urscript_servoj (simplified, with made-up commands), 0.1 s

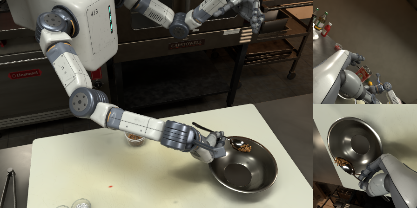R joints 62 28 -35 46 84 -81 96, 612 -144 141, 18 97 -18, 18 -21 -96, 0, tips 15 40 124, 23 52 125, 6 52 125, -11 43 56, -22 42 51. L joints 51 21 0 90 85 -72 45, 530 82 392, -10 -99 -13, -99 12 -11, 96, tips 15 12 123, 21 -106 124, 4 -106 125, -13 -107 122, -28 -104 102. Torso joints 664. Camera 718 -714 785, -35 64 -69, 87 50 1
right: servoj([1.0906, 0.4948, -0.6040, 0.8086, 1.4662, -1.4086, 1.6690])
right: rq_move(255)
right: set_thumb([0.015, 0.040, 0.124])
right: set_index([0.023, 0.052, 0.125])
right: set_middle([0.006, 0.052, 0.125])
right: set_ring([-0.011, 0.043, 0.056])
right: set_little([-0.022, 0.042, 0.051])
left: servoj([0.8930, 0.3662, -0.0065, 1.5626, 1.4832, -1.2651, 0.7940])
left: rq_move(0)
left: set_thumb([0.015, 0.012, 0.123])
left: set_index([0.021, -0.106, 0.124])
left: set_middle([0.004, -0.106, 0.125])
left: set_ring([-0.013, -0.107, 0.122])
left: set_little([-0.028, -0.104, 0.102])
set_torso([0.664])

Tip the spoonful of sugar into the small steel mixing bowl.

right: servoj([1.0873, 0.4979, -0.6034, 0.8150, 1.4660, -1.4069, 1.6729])
right: set_thumb([0.016, 0.057, 0.117])
right: set_index([0.022, 0.044, 0.122])
right: set_middle([0.006, 0.045, 0.121])
right: set_little([-0.021, 0.042, 0.052])
